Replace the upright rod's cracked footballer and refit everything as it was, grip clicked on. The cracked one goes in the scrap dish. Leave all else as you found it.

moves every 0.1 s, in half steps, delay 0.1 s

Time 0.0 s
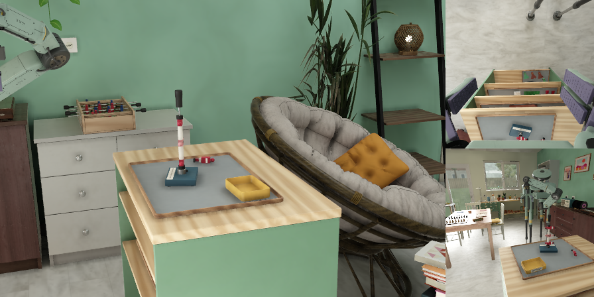C516 R338573658500600500474500597120e361551736

hold
B500499500
B502497501
B504493502
B506490504
B507486505
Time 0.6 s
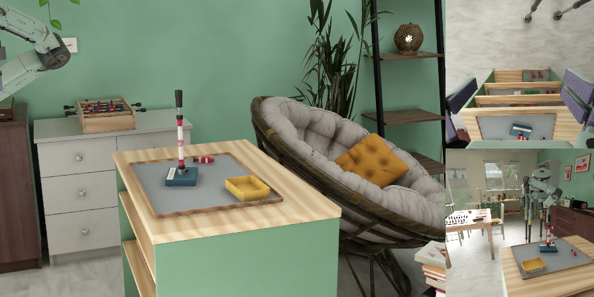C516 R339573658500600500474500597120e362551736

B509483506
B511480507
B512477508
B513474509
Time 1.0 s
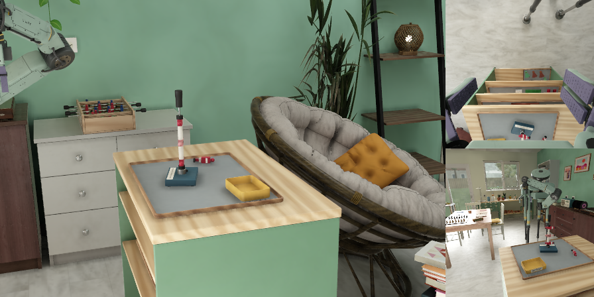C516 R345573654500600500472500596120e366551732

B515472510
B517469511
B519466512
B519465512
